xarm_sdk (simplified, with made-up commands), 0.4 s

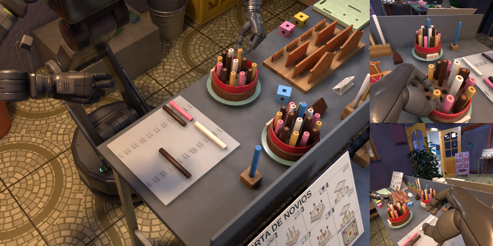R 411 -247 1157, -15 78 -61, 88 39 28, 24, tips 15 27 124, 23 66 126, 7 66 125, -10 40 66, -21 39 60. L 434 301 934, -3 -63 -78, -100 7 -2, 6, tips 17 -31 124, 16 -60 125, 6 -45 63, -10 -43 56, -22 -40 53. Base. Camera 1104 -602 1932, -45 42 -79, 68 73 0
right.set_servo_cartesian([410.6, -246.6, 1157.2, 155.2, -47.9, 132.9])
right.set_gripper_position(211)
right.move_thumb(14.9, 26.9, 123.9)
right.move_index(23.2, 65.6, 125.5)
right.move_middle(6.6, 65.9, 125.3)
right.move_ring(-9.6, 40.0, 66.0)
right.move_little(-21.4, 38.9, 59.6)
left.set_servo_cartesian([433.8, 300.9, 934.1, -178.9, -39.0, -94.9])
left.set_gripper_position(56)
left.move_thumb(16.5, -31.1, 124.3)
left.move_index(15.9, -60.2, 125.5)
left.move_middle(6.4, -44.7, 63.2)
left.move_ring(-9.9, -43.2, 55.6)
left.move_little(-21.7, -40.4, 52.5)
base.move(0.0, 0.0, 0.0)

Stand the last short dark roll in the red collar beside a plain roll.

right.set_servo_cartesian([410.4, -246.5, 1157.3, 155.1, -47.9, 132.9])
right.move_thumb(14.9, 27.0, 123.9)
right.move_middle(6.6, 65.2, 125.2)
right.move_little(-21.2, 38.8, 59.6)
left.set_servo_cartesian([433.6, 298.3, 974.0, -178.2, -38.5, -95.5])
left.set_gripper_position(90)
left.move_thumb(15.5, -28.9, 124.3)
left.move_index(14.8, -64.1, 125.3)
left.move_middle(6.4, -43.7, 67.8)
left.move_ring(-9.9, -40.6, 60.3)
left.move_little(-21.2, -39.4, 56.1)
base.move(-0.1, 0.1, 0.0)
